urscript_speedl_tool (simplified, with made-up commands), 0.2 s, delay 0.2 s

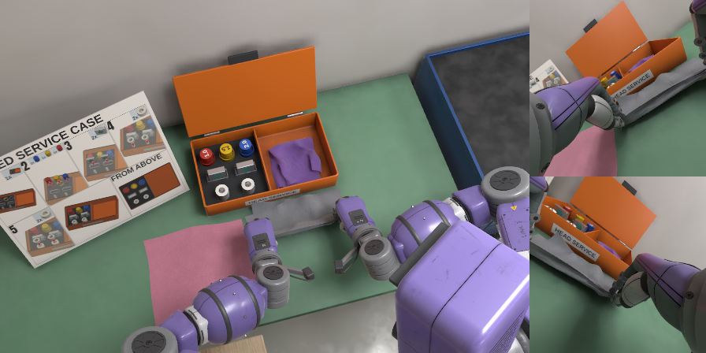R 152 1260 464, -8 95 30, -25 -31 92, 0, tips 14 37 125, 24 50 126, 6 51 125, -10 43 56. L -36 1260 417, -8 95 30, 23 31 -92, 0, tips 12 -36 126, 21 -47 124, 4 -50 126, -12 -47 122. Base. Camera 1300, -2 91 41, 100 3 0

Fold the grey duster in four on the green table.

right: speedl(in_tool([-0.006, -0.064, 0.001, 0.07, -0.01, 0.00]), a=5)
right: rq_move(255)
right: set_thumb([0.000, 0.000, 0.000])
right: set_index([0.000, 0.000, 0.000])
right: set_middle([0.000, 0.000, 0.000])
right: set_ring([0.000, 0.000, 0.000])
left: speedl(in_tool([0.009, 0.067, -0.002, -0.06, 0.02, 0.00]), a=5)
left: rq_move(255)
left: set_thumb([0.000, 0.000, 0.000])
left: set_index([0.000, 0.000, 0.000])
left: set_middle([0.000, 0.000, 0.000])
left: set_ring([0.000, 0.000, 0.000])
set_base([0.000, 0.000, 0.00])
